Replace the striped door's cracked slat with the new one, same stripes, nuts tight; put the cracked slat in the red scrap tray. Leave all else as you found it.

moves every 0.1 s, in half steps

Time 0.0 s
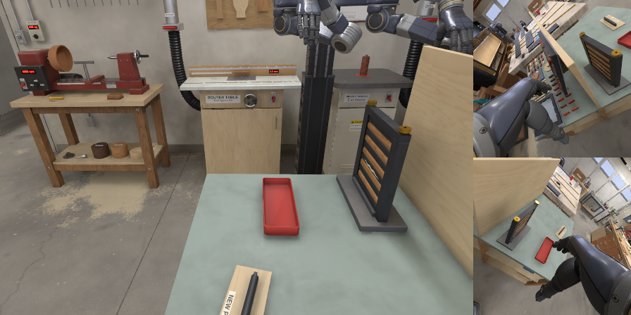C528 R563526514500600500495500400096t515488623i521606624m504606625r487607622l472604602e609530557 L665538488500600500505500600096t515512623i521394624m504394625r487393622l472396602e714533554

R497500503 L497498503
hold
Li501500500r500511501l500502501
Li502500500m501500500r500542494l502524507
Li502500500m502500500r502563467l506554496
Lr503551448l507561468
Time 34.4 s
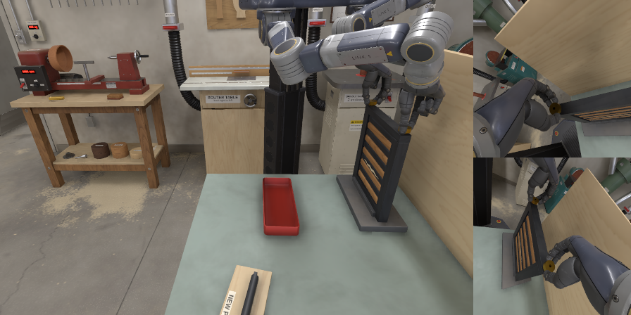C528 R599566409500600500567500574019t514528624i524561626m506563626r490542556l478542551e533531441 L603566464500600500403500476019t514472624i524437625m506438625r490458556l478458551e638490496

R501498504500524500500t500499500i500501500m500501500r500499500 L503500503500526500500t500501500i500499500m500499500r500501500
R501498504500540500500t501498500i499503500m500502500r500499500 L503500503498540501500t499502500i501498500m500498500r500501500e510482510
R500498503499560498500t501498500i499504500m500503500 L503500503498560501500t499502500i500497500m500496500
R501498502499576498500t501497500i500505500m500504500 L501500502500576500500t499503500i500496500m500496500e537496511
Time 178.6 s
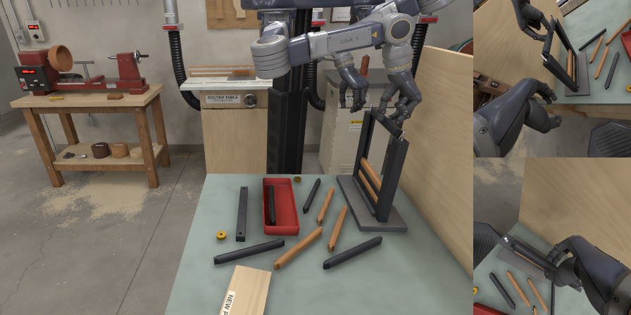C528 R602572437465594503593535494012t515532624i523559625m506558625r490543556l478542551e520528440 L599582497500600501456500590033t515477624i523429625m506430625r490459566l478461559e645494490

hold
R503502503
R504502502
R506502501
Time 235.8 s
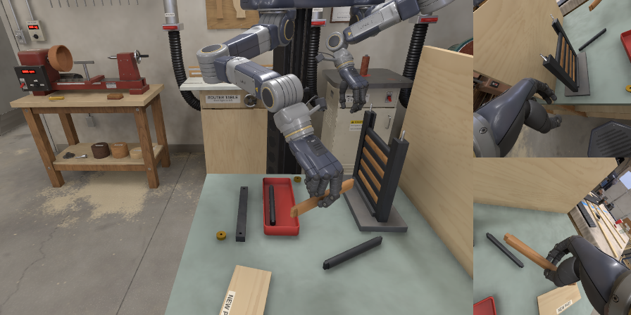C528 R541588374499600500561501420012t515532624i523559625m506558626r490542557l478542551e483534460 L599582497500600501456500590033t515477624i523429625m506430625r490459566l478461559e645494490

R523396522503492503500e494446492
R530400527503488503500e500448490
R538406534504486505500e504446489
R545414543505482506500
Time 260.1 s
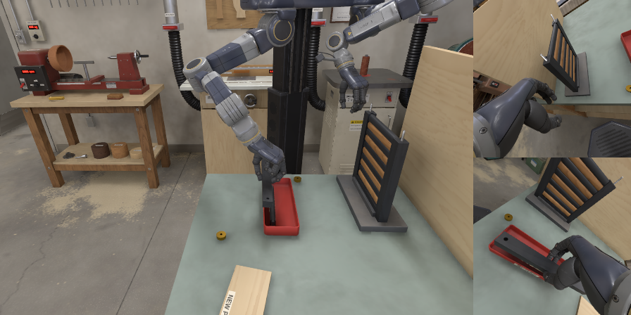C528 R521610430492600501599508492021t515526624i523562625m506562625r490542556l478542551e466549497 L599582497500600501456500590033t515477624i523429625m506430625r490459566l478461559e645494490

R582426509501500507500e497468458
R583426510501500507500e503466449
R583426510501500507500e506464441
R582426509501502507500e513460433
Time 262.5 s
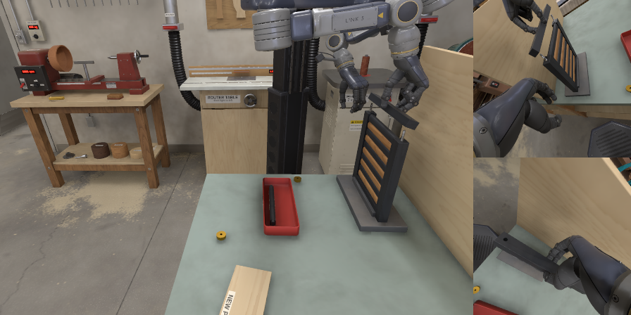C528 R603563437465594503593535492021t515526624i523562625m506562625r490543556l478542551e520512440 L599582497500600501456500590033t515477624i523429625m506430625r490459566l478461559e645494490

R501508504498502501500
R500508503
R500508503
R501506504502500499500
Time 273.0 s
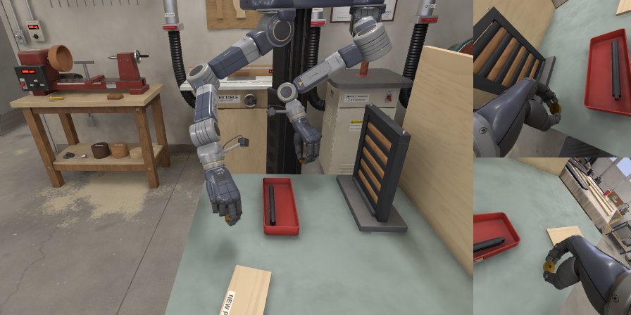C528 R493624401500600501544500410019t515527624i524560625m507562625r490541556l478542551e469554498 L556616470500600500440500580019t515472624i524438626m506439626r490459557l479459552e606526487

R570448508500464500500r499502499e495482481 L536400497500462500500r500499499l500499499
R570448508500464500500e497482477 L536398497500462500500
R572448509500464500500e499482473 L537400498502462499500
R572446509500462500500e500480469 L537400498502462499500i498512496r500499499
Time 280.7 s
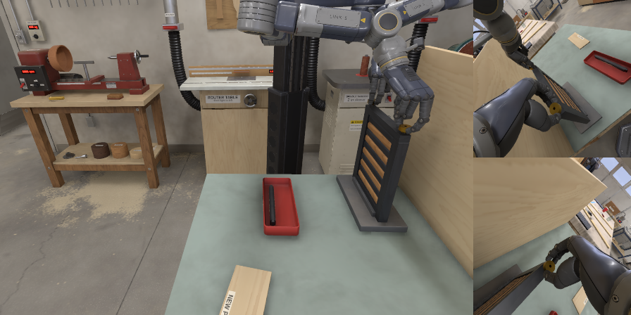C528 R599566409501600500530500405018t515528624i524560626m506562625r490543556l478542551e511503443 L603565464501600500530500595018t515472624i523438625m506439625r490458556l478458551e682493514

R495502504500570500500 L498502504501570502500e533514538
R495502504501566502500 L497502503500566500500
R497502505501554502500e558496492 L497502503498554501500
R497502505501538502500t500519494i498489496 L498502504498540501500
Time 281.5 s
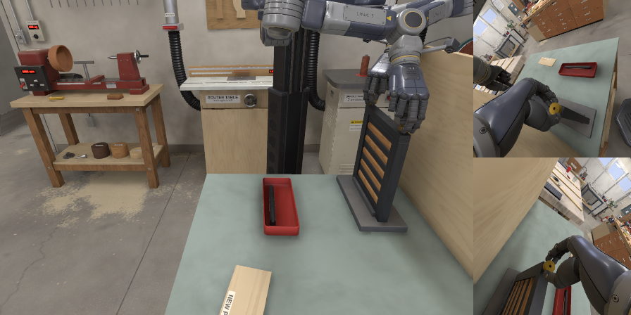C528 R599566409500600500480500402018t515528624i524560626m506562625r490543556l478542551e526501440 L603565464500600499572501569018t515472624i523438625m506439625r490458556l478458551e689499520

R498500504500494500500t500510498i499494498m500494498 L498500504500496500500t500489498i499506499m500504499
R498496504500488500500t500499500i500499500m500499500 L498498504500488500500t500501500i500501500m500501500e494482499
R498496504500474500500t500499500i500502500m500502500 L500500503502474499500t500502500i500499500m500499500
R499498506500458500500t500498500i500503500m500503500 L500500503502458499500t501502499i500497499m500498499
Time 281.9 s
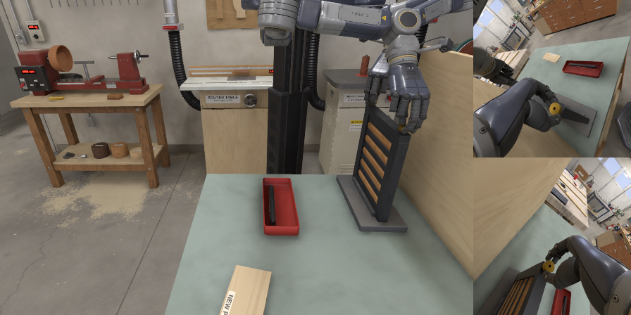C528 R599565409500600500495500400022t516526624i525562626m506564626r490543556l478542551e523501441 L603565464500600500562500579022t514474624i524436626m506438626r490458556l478458551e687496520

R501498504500440500500t499497500i500503500m500504500e445504508 L499500506500442500500t501503500i500496500m500496500e487508477
R500498503500428500500t499494500i500509500m500506500r500499502l500499501 L498500504500428500500t501505500i500493500m500492500r500501502l500501501e486540460
R500498503500420500500t499497500i499508499r501496503l501497503 L500498500500418500500t500502500i500495500m500492499r500503503l501503503
R501498502500414500500t499500500i499505499r500499505l500499504e436522516 L502498499500412500500r500502506l500501504
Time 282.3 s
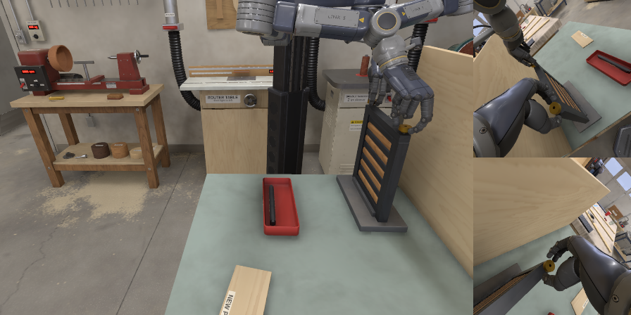C528 R599565409499600501541501409033t515521624i524570626m506569626r490541557l478540552e510503443 L603565464500600500519500598033t515478624i524430626m506430625r490459558l478460552e683498513

R498498501499414498500t500502500r500499504l500499503e449516516 L500498500499414498500t500499500m501499500r500501504l500501503
R498498501499420498500i500499500r500501505l500501504 L498500501499418498500r500500503l500499504
R498498501500424500500l501499504 L500500503502422499500r500500502l501501504
R501498502500424500500r500501503l501499504 L501500504502424499500m500501500r500500502l501501504e427490454
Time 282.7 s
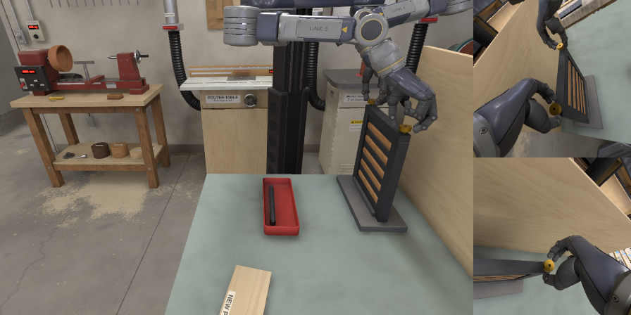C528 R599565409500600501589501455032t515523624i524570625m506570626r490541564l478539558e502510445 L603565464500600500452500588033t515477624i524430625m507429625r490460563l479461558e668497499

R503500503500422500500r500500502 L502500506502422499500r500500502
R501500504500416500500 L502500506500418500500r500500502e428488468
R499500506498410501500r500499501 L501500504500412500500r500500502e429482475
R501500504497406500500r500499501 L503498503500408500500e432476483
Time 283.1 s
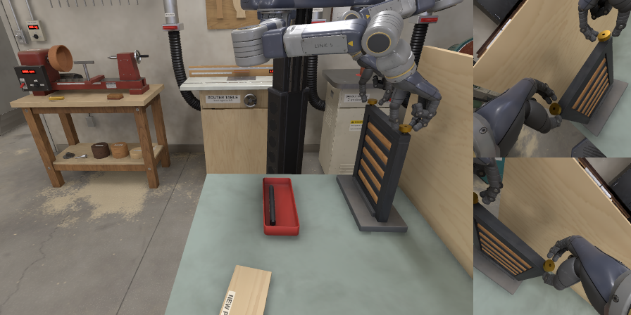C528 R599565409499600501599501517032t515523624i524570625m506570626r490541565l479539559e507521443 L603565464500600500409500542032t515477624i524430625m506430625r490460565l479461559e653494492

R502500506499404498500 L501498504500406500500e439478488
R502498506500416500500 L503498503500418500500e451480493
R502498506498438501500 L503500503500438500500e466486496
R501498504498462501500 L501498504500462500500
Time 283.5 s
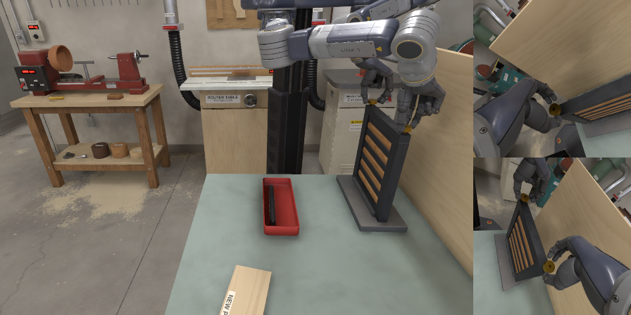C528 R599565410500600501575500566032t515523624i524570625m506570626r490540566l479539559e524521439 L604565464500600500401500488032t515477624i524430625m506430625r490460566l479461559e642490491

Le493496501
hold
hold
hold
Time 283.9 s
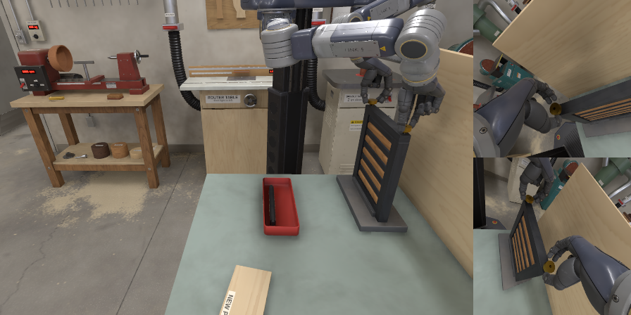C528 R599565410500600500573500569032t515523624i524570625m506570626r490540566l479539559e526521439 L603565464500600500401500485032t515477624i524430625m506430625r490460566l479461559e641489491

hold
hold
R501502504
hold
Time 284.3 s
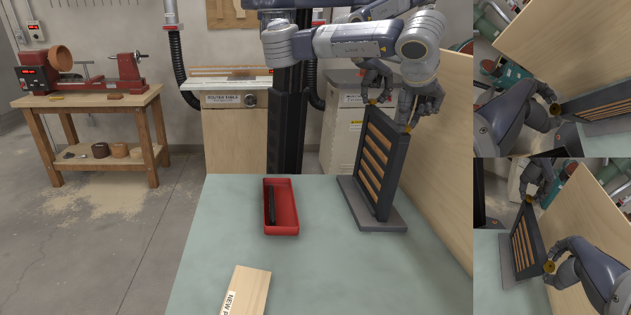C528 R599566410499600500573500569032t515523624i524570625m506570626r490540566l479539559e526521439 L604565464500600500401500485032t515477624i524430625m506430625r490460566l479461559e641489491

hold
hold
hold
R503498503500498500500t500505500i500495500m500494500 Lt500496500i500505500m500505500
R503496503 L503500503
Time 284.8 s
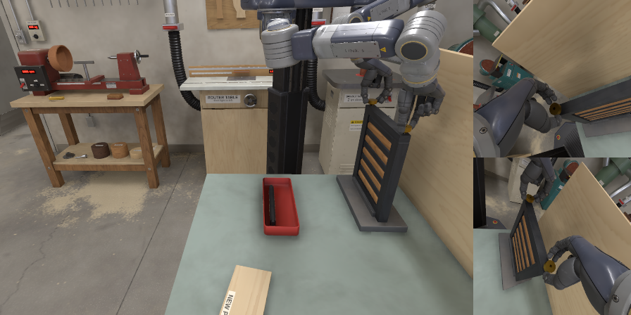C528 R599566410500600500572500569027t515525624i524568625m506567626r490540566l479539559e526521439 L603565464500600500401500485028t515476624i524432625m506432625r490460566l479461559e641489491

R503496503499500498500t500505500i500495500m500494500 Lt500496500i500505500m500505500
Rt500499500i500495500m500494500 Lt500501500i500505500m500505500
R501498504i500495500m500494500 Li500505500m500505500
Ri500495500m500499499 Li500505500m500505500
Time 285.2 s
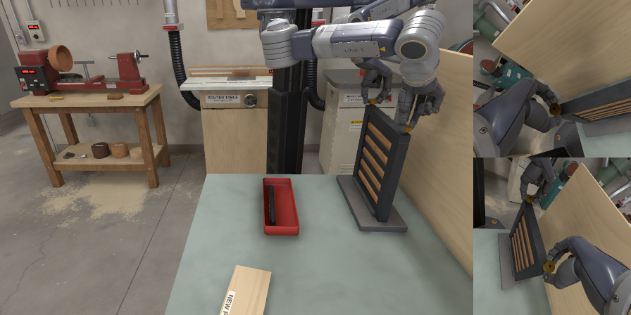C528 R599565410500600500572500569023t515525625i524562626m506562627r490540566l479539559e526521439 L604565464500600500401500485023t515476624i524438626m506438626r490460566l479461559e641489491

Ri500494500 Li500501500m500501500
R498498501500502500500t500505499i499498499m500496498 L500500503500502500500t500491499i500503499m500503499l500500499
R498498501500518500500t501513497i499496498m500492498r500500498l500501498 L498500501500516500500t501483496i499506498m499505497r500500497l500500498
R500498503500536500500t501518496i498493497m500490497r500500497l501500497 L500500503498536501500t502478494i498509497m499508496l501500497
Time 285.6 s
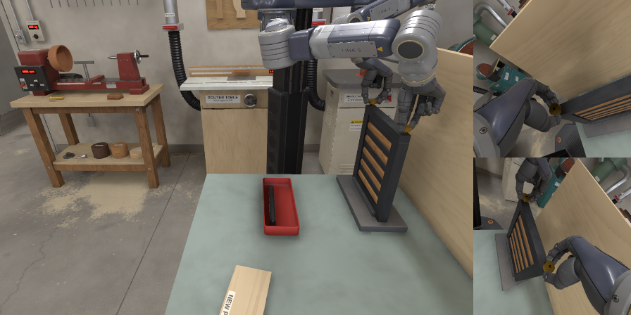C528 R599565410500600500576500565021t515526624i524561625m506562626r490540566l479539559e524522439 L604565464500600500400500490020t515475624i524439625m506439625r490460565l479461559e641489491

R500498503500558500500t501518495i498491497m499489496l501500497 L500498503498558501500r500500497
R500498500500576500500t502519495i498490497m499488495r500500497l501501497 L501498502500574500500i498511496m500509496r500500497l501499497e537498511
R500498500500582500500t502519494m499487495r500500497l501500498e430494518 L501498502500582500500r500500497
R500498500500584500500r500500497l500500498 L500498503500584500500t501481494r500500497l500500498e557504516
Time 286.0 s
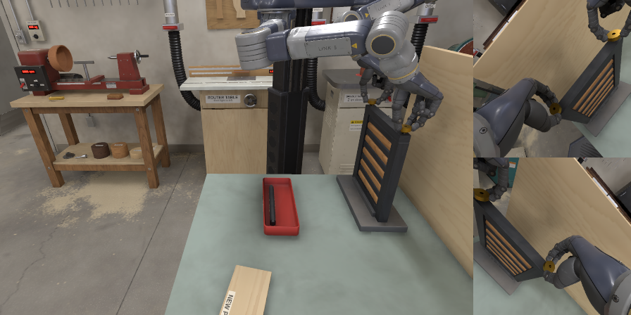C528 R599565410500600500599500512019t515528624i524561626m506562626r490540561l479539555e510523442 L604565464500600500412500548019t516473624i523439625m506440625r491460560l479460555e648487494

R500498500500586500500r500500497l500500498 L500498503500584500500r500500497l500500498e568516520
R500498500500584500500 L500500503500582500500e579530524
R498498501500580500500t501519494r500501497l500501498 L500498503498580501500
R498498501498578501500 L500498503498578501500t500481495r499499498l500499498
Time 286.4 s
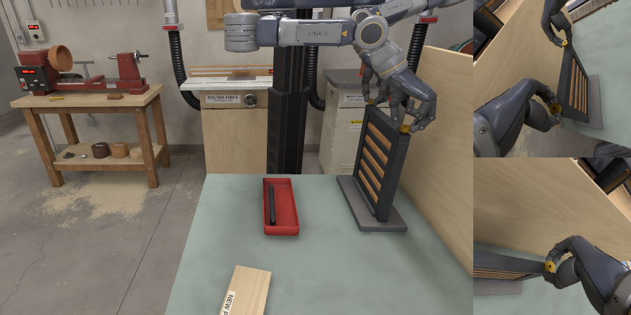C528 R599566409500600501588500452019t516527624i524560626m506562626r491541558l479540553e502513445 L603565464500600500457500590019t516473624i523438625m506440625r491460558l479460553e664491499

R498498501498580501500t500518495i498491497m499489495l500501498e515466496 L500498503500578500500
R497498503500582500500t500516495i499492497r499501499 L498498504500580500500
R497498503500584500500l500501499 L498500504500582500500t499481494m500508497r500498499l500499499e570510562
R498498501500584500500t501518495i498491497m500488495r499501499 L498498504500584500500
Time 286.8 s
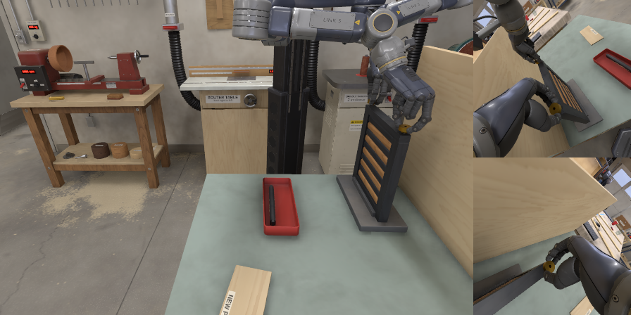C528 R599566409500600500544500410019t515527624i524560625m506561626r490542557l478541551e507506443 L603565464501600500516500599019t516473624i523438625m506439625r490459556l478459551e679493510

R498498504500580500500i498492497r500501499 L499498506500580500500e551514554
R498498504500576500500t500514497i499494498m500491496 L498500504501572502500
R498498504500566500500t500515496i499493498m500490496r500501499 L500500503501564502500
R498498504500554500500t500514496i499494498m500491496e555500492 L500498503501552502500
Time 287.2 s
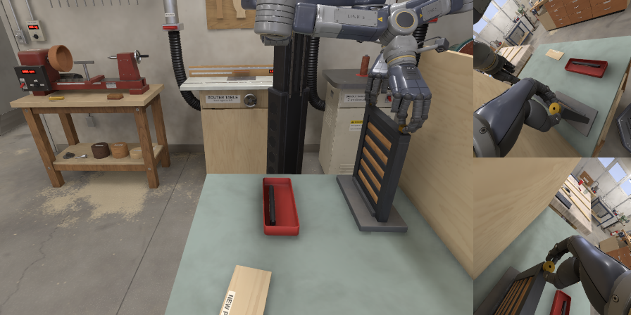C528 R599566409500600500493500400019t515527624i524560625m507562626r490543556l478542551e521504440 L603565464500600500563500577019t515473624i523438625m506439625r490458556l478459551e687497519

R498498504500538500500 L500498503498536501500t500484496r500499500
L500498503500518500500t500482495m499510496
Lt499487497i499509497m500507497
Rt501516496i498493498m499489496
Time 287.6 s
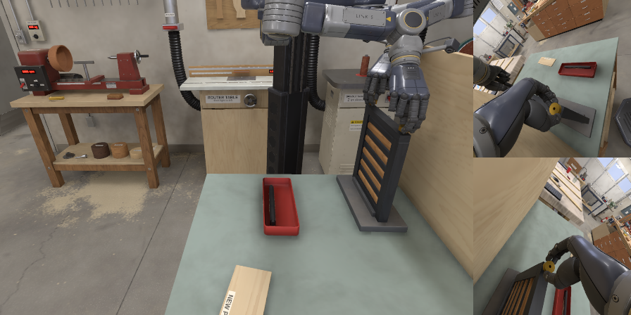C528 R599566409500600500481500402019t515527624i524560625m507562626r490543556l478542551e526504440 L603565464500600500572500569019t515473624i524438625m506439625r490457556l478459551e689501520

Rt502518495i498492497m499488495
R499498506t501510498i499496499m499493498 L501498504500498500500t500492498i499505499m500504499
R499498506500494500500t500501500i500499500m500499500 L501498504500494500500t500499500i499500500m499500500
R499498506500482500500t500498500i500501500m500501500 L501500504500482500500t500501500i500499500m499499500e494482499
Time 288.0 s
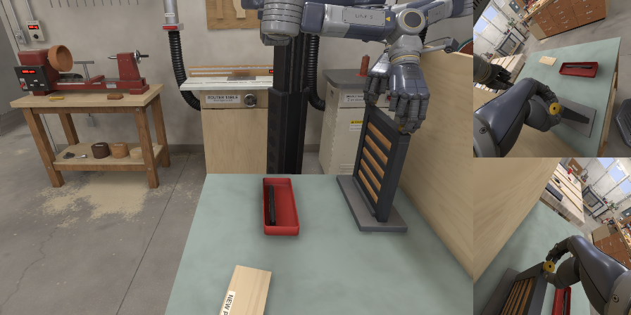C528 R599565409500600499484499401021t515526625i524561626m507563626r490543556l478542551e526504440 L603565464500600500570500572021t515474624i524437626m506438626r490457556l478459551e689500520

R501498504502466499500t500497500i500502500m500503500 L500500503500466500500t500503500i500498500m499498500
R501498504502450499500t499496499i500503499m500504499e455500508 L498500504500452500500t500504500i500497500m500497500e486482486
R500498503500434500500t499495500i500508499m500508499r500499502l500499501 L498500504500436500500t500505500i500493500m500492500r500501502l500501501e485526469
R500500503498424501500t500498500i500508499r500499504l500499504 L500500503500424500500t500501500m501493499l500501503e475534453
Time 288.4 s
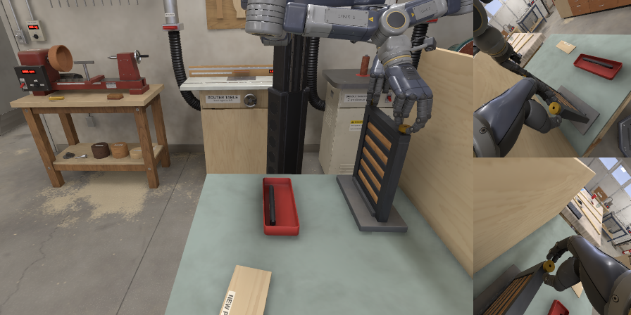C528 R599565409500600500525500403032t515521624i524568625m507569625r490542557l478541551e516504441 L603566464500600500535500593031t515478624i524432626m506432626r490458557l478459551e686498517

R501500502500418500500t500501500i500506500m500504500r500498507l500499503 L500498500500416500500i500496500r500502506l500501503
R498498501500414500500i500501500m499500500l501499505e441520516 L500498500500412500500m500499500r500501504l501501506
R497496500499416498500m500499500r500500502l500500503e457518514 L498498501500414500500l500500504
R498498501499420498500m500499500r500500502l500500503 L500500503500418500500r500500502l500500503
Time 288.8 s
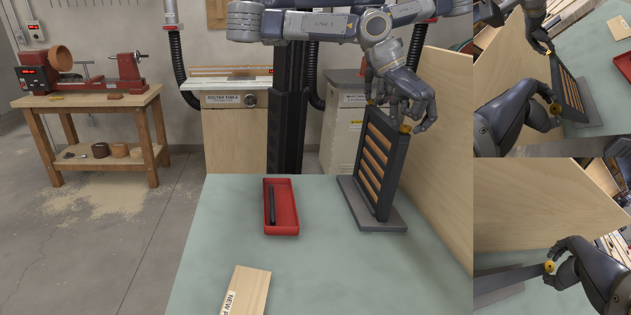C528 R599565409499600500577501437033t515523624i524571625m506571625r490541562l478540557e504508445 L603565464499600500473500596033t515477624i524429626m506429626r490459562l478460557e675499504

R500500503500420500500r500500502 L501500504502422499500t500499500l500500502e423486449
R501498504500420500500r500499503l500500502 L501500504502422499500r500500502
R501498504500420500500r500500502 L501500504502420499500r500500502e429492463
R501500504498414501500l501500501 L502502506502414499500l501500501e428482471
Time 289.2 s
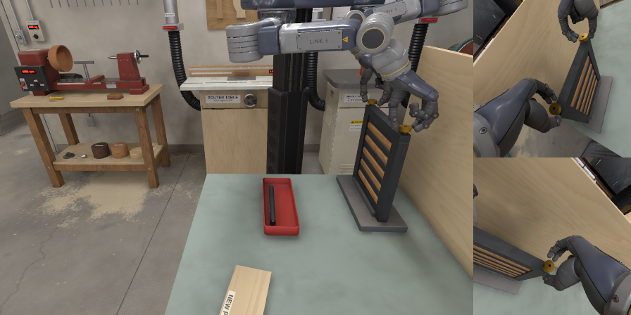C528 R599565409499600501600501491032t515523624i524570625m507570625r490540565l478540559e504519444 L603566464500600500423500564032t515477624i524429626m506429626r490459564l478460559e659497494

R501500504497408500500r500500501l501499501 L503498503500408500500r500500502e430472480
R501500504499406498500 L501498504500408500500l500501501e435474486
R502500506500410500500 L501498504500412500500r500501501e444476491
R502498506498426501500 L501498504500428500500e458482495
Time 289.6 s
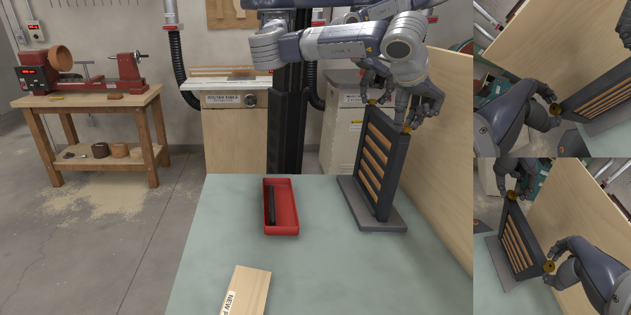C528 R599566410500600501583499556032t515523624i524570625m507570625r490540566l479539559e518523440 L603565464500600500400500502032t515477624i524429626m506429626r490460566l478461560e645491491

R501496504498448501500 L501498504500450500500e472484500
R499498506500474500500 L501498504500474500500
R498498504500492500500
hold
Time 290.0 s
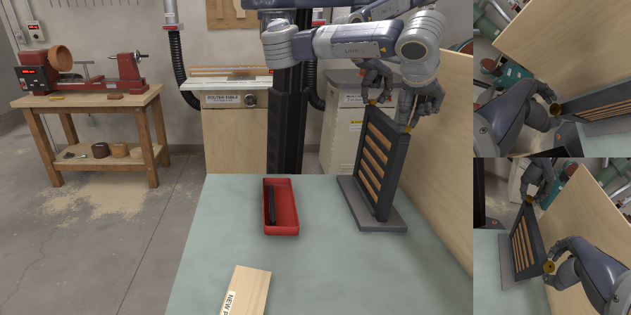C528 R599565410500600501572499569032t515523624i524570625m507570625r490540566l479539559e526522439 L604565464500600500401500484032t515477624i524429626m506429626r490460566l478461560e641489491

hold
Rt500504501i500497501m500495500 Lt500495500i500507500m500506500
R501498502498502501500 L503500503498502501500
Rt500505500i500496500m500495500 Lt500495500i500507499m500506499
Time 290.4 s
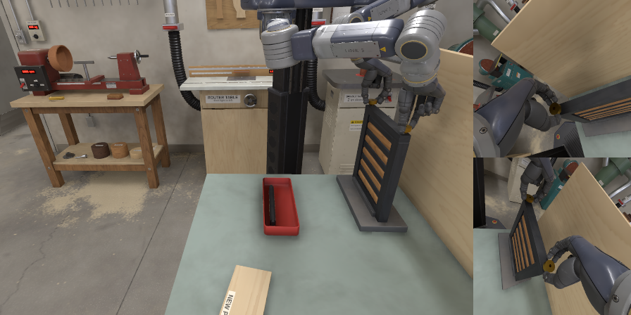C528 R599565409500600500573500569026t515526625i524568626m507566625r490540566l479539559e526521439 L603565464500600500401499485024t515474625i524435626m506434626r490460566l478461560e641489491

Rt500506500i500494500m500495500 Lt500501500i500507500m500506500
Rt500502500i500494500m500495500 Li500506500m500506500
Ri500494500m500499500 Li500500499m500502500
R501500504t500504499i499498499m500498499 Lt501489498i499503498m500502498l501500499
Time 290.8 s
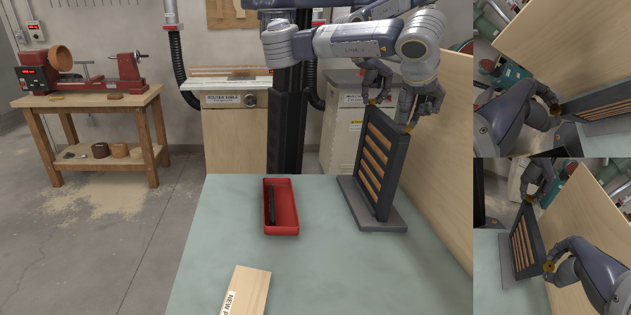C528 R599565409500600500573500569022t515526625i524563626m507564626r490540566l479539559e526521439 L604565464500600500401500485023t515476625i524438625m506438626r490460566l478461560e642489491

R500500503500502500500t501513497i499496499m499495498r500500499l500500499 L500500503500502500500t502480495i499506497m500504497r500500497l501500497
R500500503500516500500t501521494i498493498m499492497r500500497l500500497 L500500503500518500500t502476493i498509497m500507496
R501498504500536500500t502524493i498490497m499489496l501500497 L501500502500536500500i498510497m500508496r500500497l501500497e506486508
R503498503498558501500m500489495r500500497 L503498503500558500500r500500497l501499497e520488509
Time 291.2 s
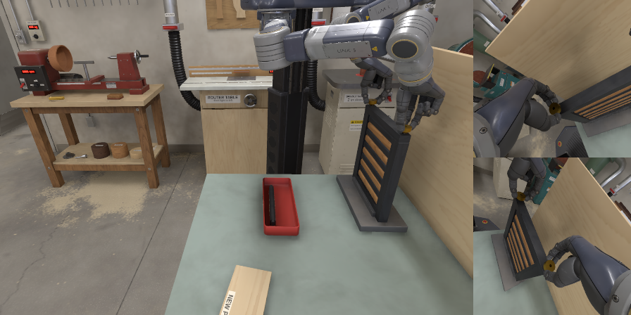C528 R599565409499600500584501554019t515529625i523563626m506564626r490540563l479539557e522522439 L603566464500600500400500505019t515472624i523438625m506438625r491460563l479461556e642488491

R503498500498576501500t502516496i499493498m500491497r500500497l501501498 L503498503500574500500e537496511
R503498500499582498500l501500498 L501500502500582500500r500500497l500500498
R503498500499584498500t501517495r500500497l500500498e438482519 L501500502500584500500r500500497l500500498e559510516
R502498499500584500500t501519494i499491497m499490496r500500497l500500498 L501498502500584500500
